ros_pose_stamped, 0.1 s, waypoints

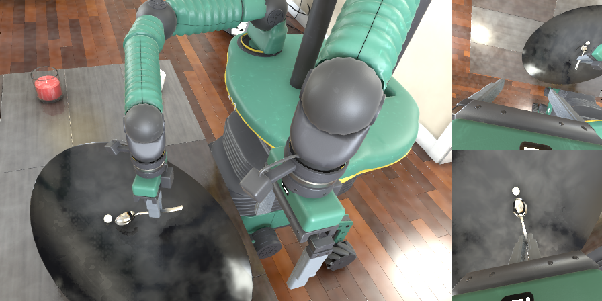R 436 166 84, -5 3 -100, -41 -91 -1, 9. L 304 441 342, 0 0 -100, 0 -100 0, 110. Camera 516 661 797, -30 -64 -71, -94 31 12
right_pose: {position: {x: 0.4356, y: 0.1661, z: 0.0838}, orientation: {x: -0.977, y: 0.209, z: 0.029, w: 0.011}}
right_gripper: {position: 0.0087}
left_pose: {position: {x: 0.3039, y: 0.4413, z: 0.3424}, orientation: {x: 1.000, y: 0.000, z: -0.001, w: 0.000}}
left_gripper: {position: 0.1100}

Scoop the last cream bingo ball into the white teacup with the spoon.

right_pose: {position: {x: 0.4433, y: 0.1622, z: 0.0778}, orientation: {x: -0.977, y: 0.209, z: 0.029, w: 0.011}}
right_gripper: {position: 0.0008}
left_pose: {position: {x: 0.3038, y: 0.4410, z: 0.3426}, orientation: {x: 1.000, y: 0.000, z: 0.000, w: 0.000}}
